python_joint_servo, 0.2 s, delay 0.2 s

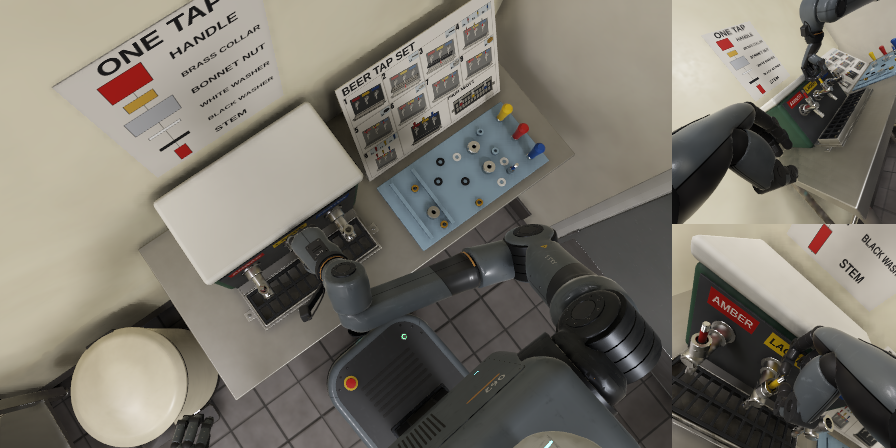R joints 20 26 -62 112 -9 -85 76, 471 -10 992, 4 1 -100, 100 -9 4, 2, tips 16 31 108, 25 55 109, 6 45 64, -14 42 57. L joints -40 41 9 92 -49 58 69, 331 371 977, 37 -39 -84, -61 59 -54, 22, tips 17 -27 123, 25 -66 124, 6 -66 125, -14 -66 121. Torso joints 843. Base. Camera 316 44 2107, 15 -13 -98, -65 -76 0
right.servo_j([0.343, 0.452, -1.090, 1.949, -0.158, -1.483, 1.329])
right.gripper.move(0.002)
right.move_thumb(0.016, 0.031, 0.108)
right.move_index(0.025, 0.055, 0.109)
right.move_middle(0.006, 0.045, 0.064)
right.move_ring(-0.014, 0.042, 0.057)
left.servo_j([-0.691, 0.714, 0.156, 1.613, -0.848, 1.013, 1.197])
left.gripper.move(0.022)
left.move_thumb(0.017, -0.027, 0.123)
left.move_index(0.025, -0.066, 0.124)
left.move_middle(0.006, -0.066, 0.125)
left.move_ring(-0.014, -0.066, 0.121)
torso.move(0.843)
base.move(0.000, 0.000, 0.000)

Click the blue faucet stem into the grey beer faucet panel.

right.servo_j([0.245, 0.629, -1.034, 2.121, -0.137, -1.451, 1.305])
right.gripper.move(0.013)
right.move_thumb(0.017, 0.026, 0.108)
right.move_index(0.026, 0.066, 0.109)
right.move_middle(0.006, 0.044, 0.071)
right.move_ring(-0.014, 0.041, 0.062)
left.servo_j([-0.695, 0.714, 0.158, 1.618, -0.849, 1.012, 1.197])
torso.move(0.842)
